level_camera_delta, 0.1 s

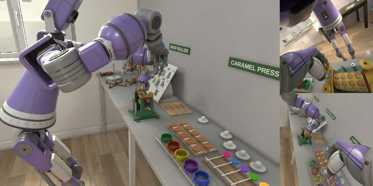R 63 198 760, 0 100 0, 50 0 87, 35, tips 15 22 124, 23 71 125, 6 72 125, -10 40 66. L 21 415 1120, 0 100 -2, 72 1 69, 19, tips 15 -30 124, 23 -64 125, 5 -64 125, -10 -43 56. Base. Camera 592, 0 35 94, 100 -1 0

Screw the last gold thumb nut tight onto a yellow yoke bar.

R500500500500500500499t500500500i500500500m500501500r500500500 L500499500502517500485t500485495i500508498m501506498r500500500 B500500500
